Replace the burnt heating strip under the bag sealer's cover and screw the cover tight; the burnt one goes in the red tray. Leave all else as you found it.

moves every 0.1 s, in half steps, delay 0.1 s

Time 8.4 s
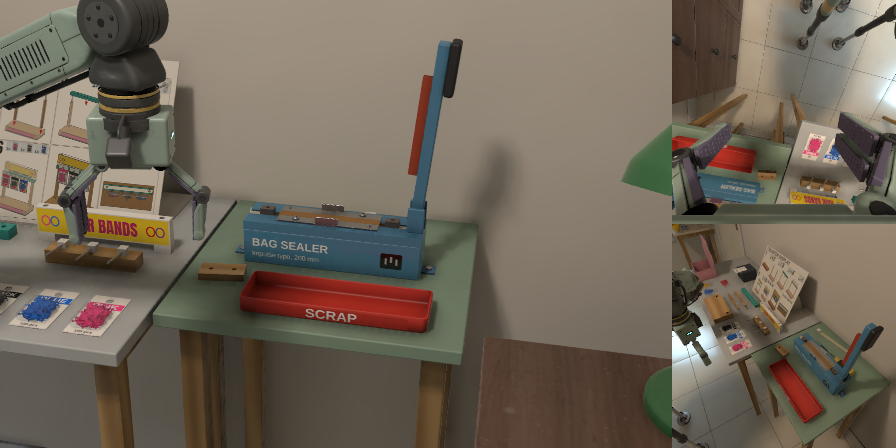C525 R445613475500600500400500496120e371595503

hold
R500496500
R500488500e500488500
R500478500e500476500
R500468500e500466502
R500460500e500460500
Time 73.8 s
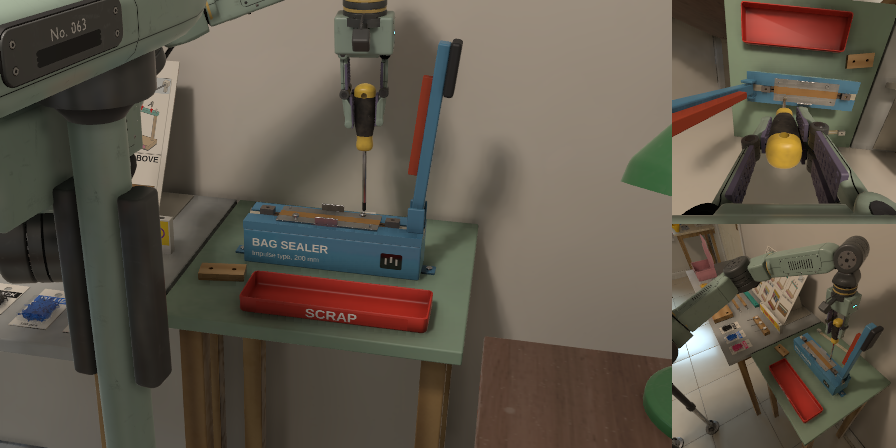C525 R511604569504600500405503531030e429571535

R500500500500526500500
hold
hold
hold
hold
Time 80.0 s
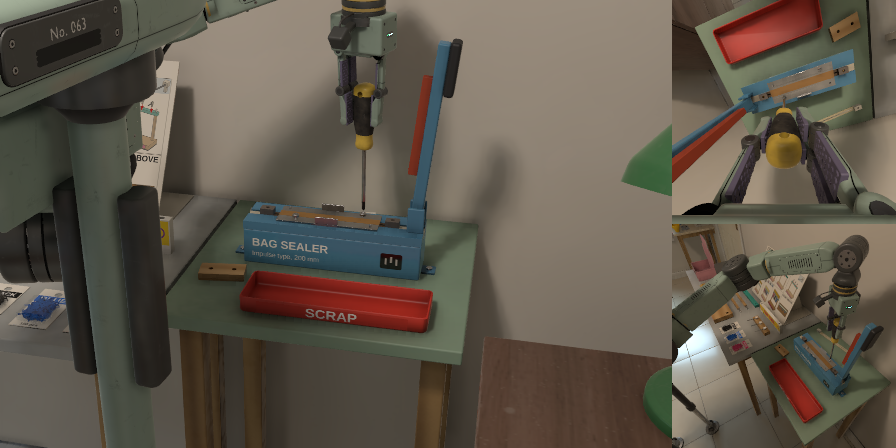C525 R510605570504600501413503550030e429572536

R502512500498452500500
R502506500498410500500
R504506500496388500500
R504506500496382500500
R504506500496384500500
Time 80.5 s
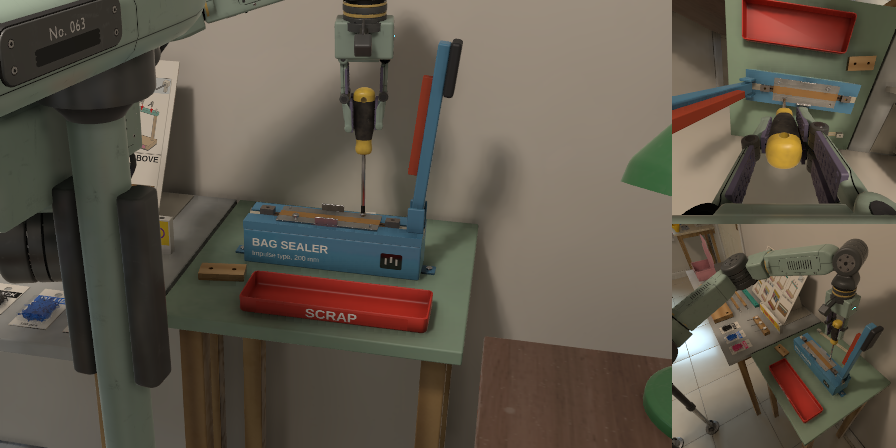C525 R511606569503600501401503485030e429569535

R504506502498384500500
R504506502496384500500
R504506504496382500500e508476490
R504506504498384500500
R502506504498384500500
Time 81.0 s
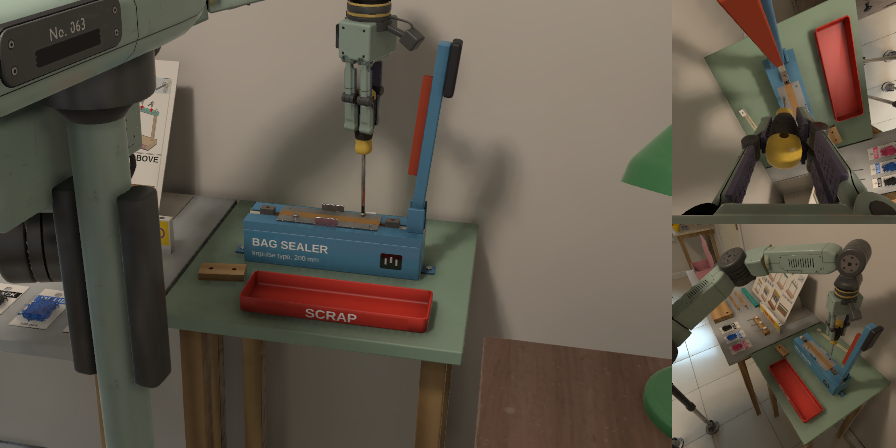C525 R512606570501600501466501406030e431563533

R502506504496382500500
R500506504496382500500
R500506504498384500500e500502502
R498506504498382500500
R498506504496382500500e496498500
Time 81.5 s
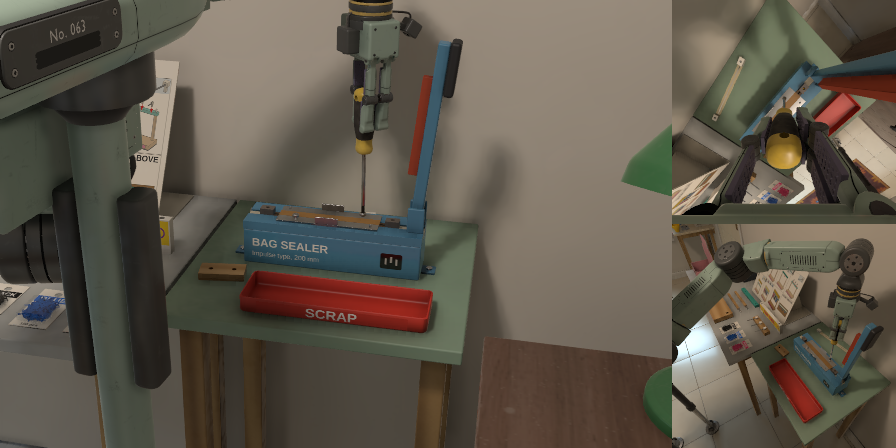C525 R512606571500600499567499426030e432560531

R498506502498382500500e494508504
R498506502498384500500
R496506502496384500500e492498498
R496506500496382500500e490506502
R498506498498384500500
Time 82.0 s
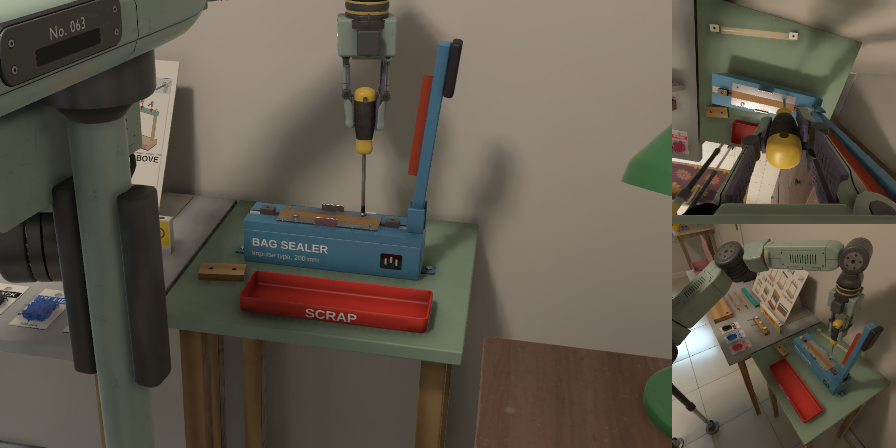C525 R511606571502600498597498525030e430561532

R498506498496384500500e490506504
R498504500496390500500
R498496500498432500500
R500488500500482500500
R502486500502544500500
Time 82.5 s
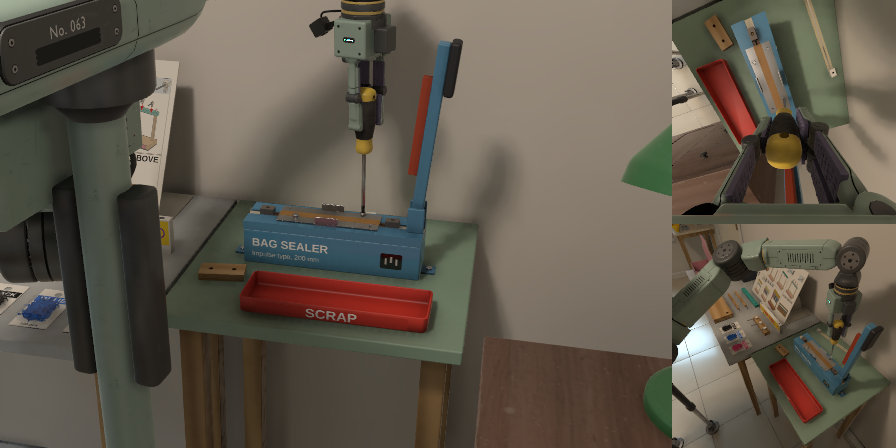C525 R510605571504600498546500589030e429559531

R502492502502590500500e510522510
R502500502502610500500
R504502502502616500500
R504500500504616500500
R504498500504616500500e506508502
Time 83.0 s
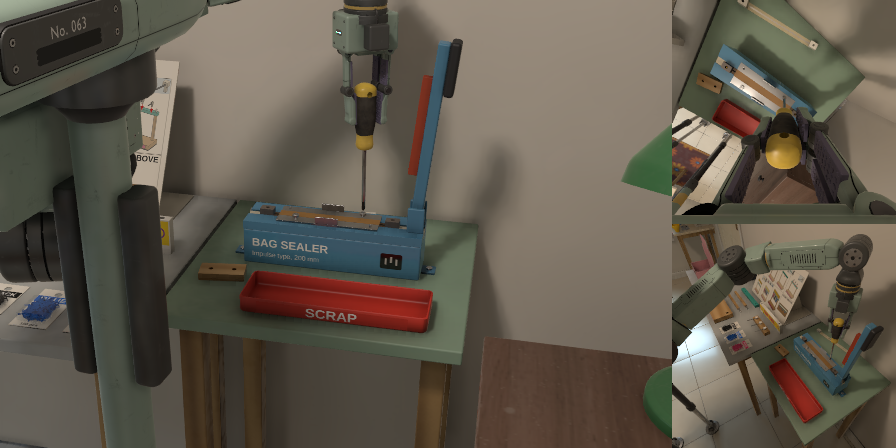C525 R511604571502600498598499521030e432565533

R502500500502616500500
R502500498502616500500
R504500496502616498500
R502498498504618500500
R500500498502618500500
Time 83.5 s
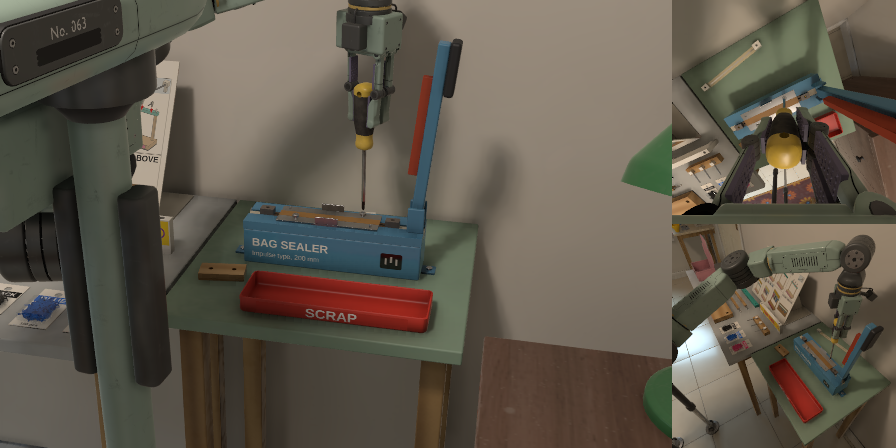C525 R512604571501600499565499424030e433568535

R500500496502614500500
R502500496502616500500
R500500496502616500500
R498500496502614500500
R496498498502616498500e488496498
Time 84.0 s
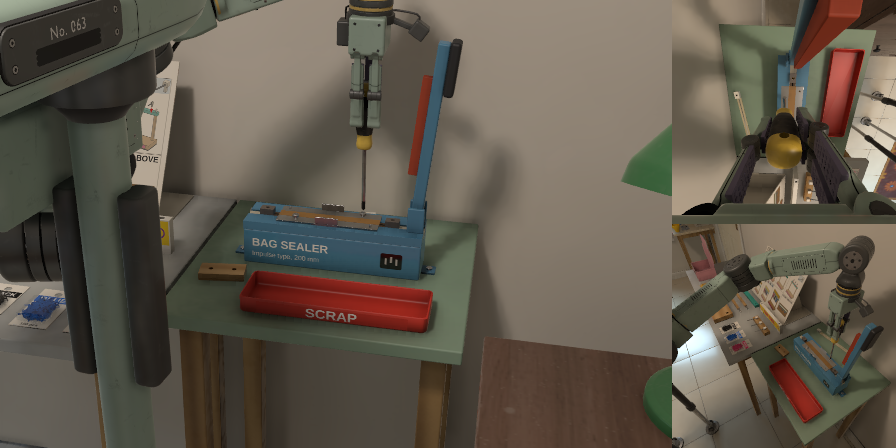C525 R512604570501600501463501407030e432571536

R498500498502614498500
R498500498502614500500
R498500498504616500500
R496500500504616500500e488494498
R494498500502618500500e490486496
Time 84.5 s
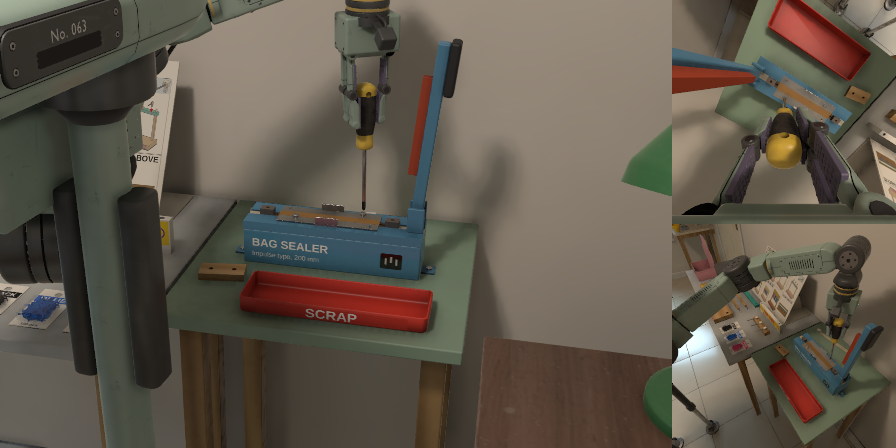C525 R511604569503600501401503490030e430571536

R496498500502606500500
R498500502502570500500
hold
hold
R502500498500500500500
